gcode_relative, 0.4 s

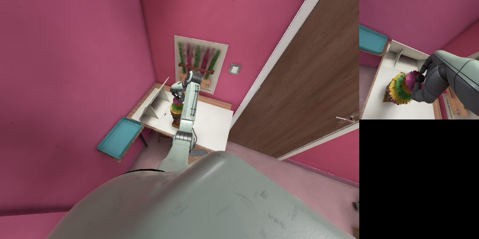R 502 -521 363, -1 -1 -100, 99 -11 0, 19, tips 22 30 129, 23 84 130, 7 53 90, -13 48 80. Base. Head -49 55. Camera 77 -54 997, 38 -43 -82, -75 -66 0

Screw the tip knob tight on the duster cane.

G91 G1 X1.2 Y0.6 Z-0.4 A0.0 B-0.2 C30.7 S19.2
